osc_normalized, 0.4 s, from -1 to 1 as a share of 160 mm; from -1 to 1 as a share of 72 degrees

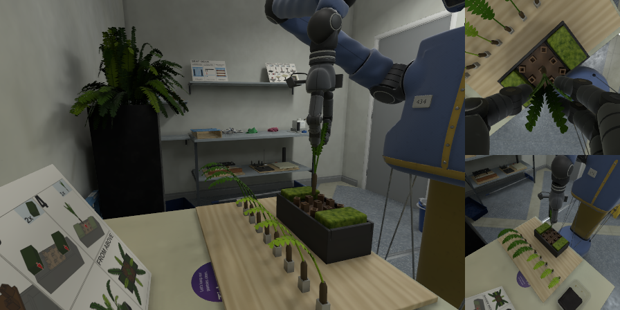R 615 21 1063, 0 -2 -100, -71 -70 1, 26, tips 0 -24 176, 15 24 178, -15 25 178. Base. Camera 992 533 1132, -27 -94 -19, -96 28 -2

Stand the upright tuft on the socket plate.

[-0.027, 0.047, -0.035, 0.004, 0.004, 0.006, 0.85, 0.000, 0.000, 0.000, 0.000, 0.000, 0.000, 0.000, 0.000, 0.000, 0.000, 0.000, 0.000]
